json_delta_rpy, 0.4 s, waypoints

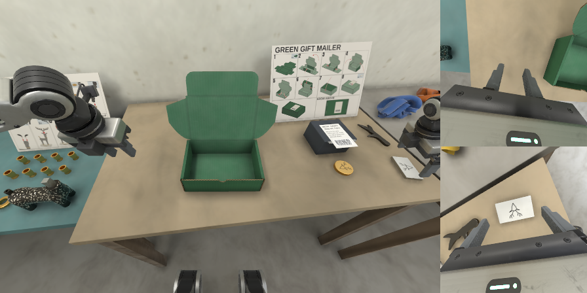R 446 -632 55, -6 -37 -93, -99 15 0, 110. L 392 257 152, 26 0 -97, -1 -100 0, 40. Base. Head 0 49. Camera 118 0 487, 66 0 -75, 0 -100 0

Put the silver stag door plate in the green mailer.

{"right": {"position": {"x": -1.0, "y": -15.4, "z": -38.7}, "rotation": {"roll": 0.0, "pitch": -0.1, "yaw": 0.1}}, "left": {"position": {"x": 0.3, "y": 0.2, "z": 0.0}}, "base": {"forward": 0.1, "left": 0.0, "turn_left": 0.0}}
